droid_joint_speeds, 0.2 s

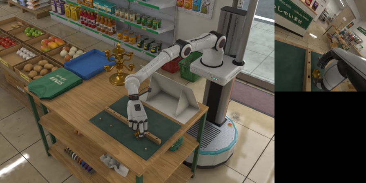R joints 8 75 33 22 69 -109, 883 14 885, 11 -3 -99, 47 88 3, 47, tips 21 33 176, 33 101 178, 9 102 177, -14 57 92, -30 56 83. Torso joints 585. Base. Camera 1700 793 2041, -57 -55 -61, -69 73 -1

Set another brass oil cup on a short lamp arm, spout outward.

[0.00, 0.18, -0.18, 0.00, 0.00, -0.01, 0.65, 0.001, -0.004, 0.001, 0.000, 0.000, 0.000, 0.000, -0.007, 0.001, -0.002, 0.000, 0.009, -0.001, -0.005, 0.005, 0.000, 0.000, 0.000, 0.00]
